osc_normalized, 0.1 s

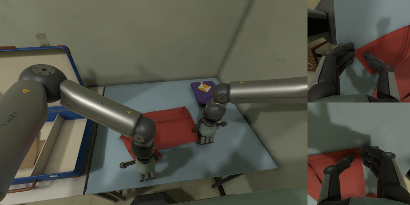R 415 -295 780, -4 0 -100, -100 -7 4, 21, tips 0 -20 145, 23 19 147, 0 19 147, -23 19 147. L 297 4 781, -4 0 -100, 100 6 -4, 24, tips 0 22 145, 23 -21 147, 0 -20 147, -23 -21 147. Base. Head -7 49. Camera 132 -11 1427, 65 -8 -75, -12 -99 0

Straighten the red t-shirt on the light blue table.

[0.000, 0.000, 0.000, 0.000, 0.000, 0.000, 0.65, 0.000, 0.000, 0.000, 0.000, 0.000, 0.000, 0.000, 0.000, 0.000, 0.000, 0.000, 0.000, -0.001, 0.002, -0.003, 0.000, 0.000, 0.000, 0.61, 0.000, 0.000, 0.000, 0.000, 0.000, 0.000, 0.000, 0.000, 0.000, 0.000, 0.000, 0.000, 0.000, 0.000, 0.000, 0.000, 0.000]
